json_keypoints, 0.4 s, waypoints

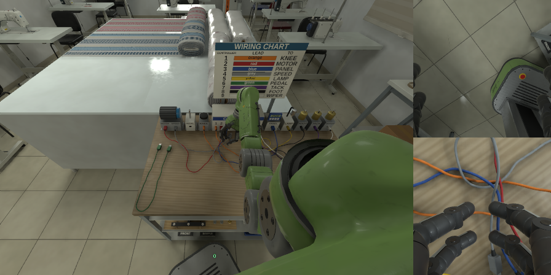R 506 -401 70, -3 33 -94, 92 39 10, 14, tips 19 -15 147, 18 15 147, -18 15 146, -18 -14 146. L 299 499 26, 0 0 -100, 38 -93 0, 126, tips 18 74 147, 18 -74 147, -18 -74 147, -18 74 147. Base. Head -30 50. Camera 100 -38 721, 56 -32 -76, -50 -87 0
{"right": {"points": [510.1, -440.7, 183.1, 490.6, -407.4, 68.2, 521.7, -394.3, 71.7], "thumb": [18.6, -14.9, 146.5], "index": [18.4, 14.9, 146.7], "middle": [-18.4, 14.9, 146.3], "ring": [-18.4, -14.3, 146.4]}, "left": {"points": [299.7, 499.2, 145.8, 326.9, 431.7, 25.6, 271.6, 567.0, 26.0], "thumb": [18.4, 74.0, 146.6], "index": [18.4, -74.1, 146.5], "middle": [-18.4, -74.1, 146.5], "ring": [-18.4, 74.1, 146.5]}, "base": [0.0, 0.0, 0.000], "head": [-0.524, 0.868]}

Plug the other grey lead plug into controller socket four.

{"right": {"points": [501.2, -459.3, 153.5, 496.1, -416.7, 40.2, 526.1, -404.1, 48.6], "thumb": [18.6, -15.1, 146.6], "index": [18.4, 14.6, 146.2], "middle": [-18.4, 15.2, 146.4], "ring": [-18.4, -14.6, 146.5]}, "left": {"points": [299.4, 498.4, 146.2, 326.7, 431.1, 26.0, 271.4, 566.3, 26.4]}, "base": [0.2, -0.1, 0.000]}
